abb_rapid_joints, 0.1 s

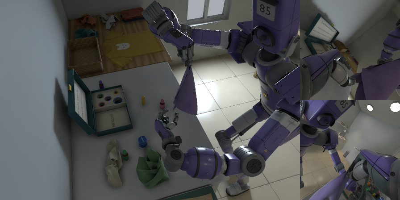R joints 124 21 -45 71 130 -101 -44, 451 -14 443, -16 31 -94, -44 83 34, 0, tips 14 41 124, 17 52 126, 6 45 63, -10 43 56. L joints 77 22 -29 67 122 -82 11, 525 18 213, -70 -72 -4, -72 70 -1, 18, tips 15 -24 124, 15 -70 125, 6 -43 74, -10 -40 66. Torso joints 371. Base. Camera 745 625 971, -14 -68 -72, -97 26 -5
T_ROB_R: MoveAbsJ [124.4,20.7,-45.0,70.9,130.1,-101.4,-43.9], vmax, fine, tool0;
T_ROB_R: g_MoveTo 0.0;
T_ROB_R: Set_thumb [13.6,40.7,124.4];
T_ROB_R: Set_index [16.8,51.8,125.5];
T_ROB_R: Set_middle [6.5,44.8,62.8];
T_ROB_R: Set_ring [-10.0,42.7,56.0];
T_ROB_L: MoveAbsJ [76.5,21.6,-28.8,67.3,122.2,-81.5,11.3], vmax, fine, tool0;
T_ROB_L: g_MoveTo 17.7;
T_ROB_L: Set_thumb [15.2,-24.0,124.3];
T_ROB_L: Set_index [14.7,-70.2,125.5];
T_ROB_L: Set_middle [6.4,-43.4,74.2];
T_ROB_L: Set_ring [-10.0,-40.2,66.3];
Set_torso [371.0];
Set_base [0.0,0.0,0.0];

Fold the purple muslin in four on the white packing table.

T_ROB_R: g_MoveTo 0.5;
T_ROB_R: Set_thumb [16.4,50.2,121.4];
T_ROB_R: Set_index [18.3,42.1,121.9];
T_ROB_R: Set_middle [6.5,44.5,63.4];
T_ROB_R: Set_ring [-10.0,42.2,56.1];
T_ROB_L: MoveAbsJ [74.4,21.6,-29.0,71.7,121.4,-79.0,12.9], vmax, fine, tool0;
T_ROB_L: g_MoveTo 17.4;
T_ROB_L: Set_thumb [15.1,-24.6,124.3];
T_ROB_L: Set_index [15.4,-69.5,125.4];
T_ROB_L: Set_middle [6.4,-43.4,74.3];
T_ROB_L: Set_ring [-10.0,-40.2,65.9];
Set_base [0.0,-0.1,0.0];
